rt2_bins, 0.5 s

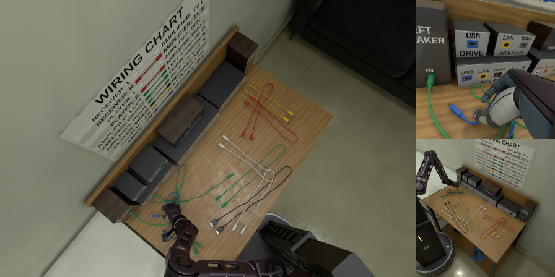R 264 -551 68, 46 -20 -87, -40 -92 0, 7, tips 13 25 104, 13 53 106, 5 37 63, -8 34 56, -18 33 50. Base. Camera 81 -462 1240, -15 -19 -97, -79 62 0

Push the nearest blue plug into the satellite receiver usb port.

0 129 128 126 128 128 119 232 128 128 128 128 128 128 128 128 128 128 128 128 128 128 128 128 128 128
